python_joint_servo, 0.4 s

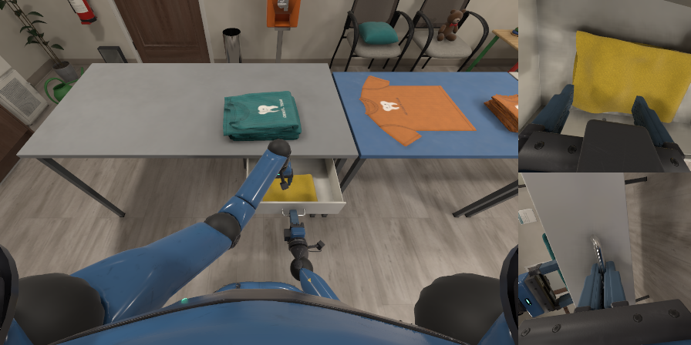R joints -27 -24 91 -105 -27 24, 442 -139 695, 97 1 -24, -24 0 -97, 8. L joints -31 33 63 1 -92 31, 565 -77 747, 6 -5 -100, 0 -100 5, 87. Torso joints 591. Base. Head 0 56. Camera 102 0 1505, 56 0 -83, 0 -100 0
right.servo_j([-0.475, -0.420, 1.584, -1.839, -0.472, 0.421])
right.gripper.move(0.008)
left.servo_j([-0.540, 0.580, 1.101, 0.010, -1.605, 0.544])
left.gripper.move(0.087)
torso.move(0.591)
base.move(0.000, 0.000, 0.000)
head.move(0.000, 0.977)

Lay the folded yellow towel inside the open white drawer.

right.servo_j([-0.477, -0.421, 1.587, -1.839, -0.477, 0.425])
right.gripper.move(0.003)
left.servo_j([-0.565, 0.570, 1.065, 0.005, -1.596, 0.568])
left.gripper.move(0.045)
head.move(-0.002, 0.978)
